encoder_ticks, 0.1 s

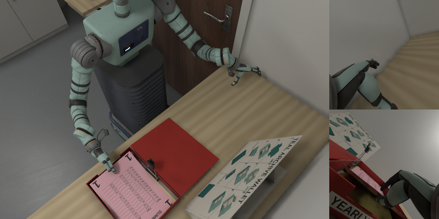R joints 1 24 32 118 54 -50 6, 486 -475 55, 63 -6 -78, 77 -15 63, 7, tips 12 25 104, 13 53 105, 6 37 62. L joints 47 19 -8 99 31 -131 122, 616 271 72, 31 -2 -95, -45 -88 -13, 81, tips 12 31 89, 18 -110 89, 4 -111 91. Torso joints 181. Base. Camera 953 -542 1048, -44 36 -83, 70 71 -7
2061,2324,2416,3387,2657,1484,2118,7,12,25,104,13,53,105,6,37,62,2580,2265,1957,3173,2399,556,3439,81,12,31,89,18,-110,89,4,-111,91,181,0,0,2048

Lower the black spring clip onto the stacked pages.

2049,2325,2421,3402,2663,1478,2125,7,12,26,105,13,53,105,6,37,62,2580,2265,1957,3174,2399,555,3439,81,13,31,89,19,-109,90,3,-111,91,181,0,0,2048
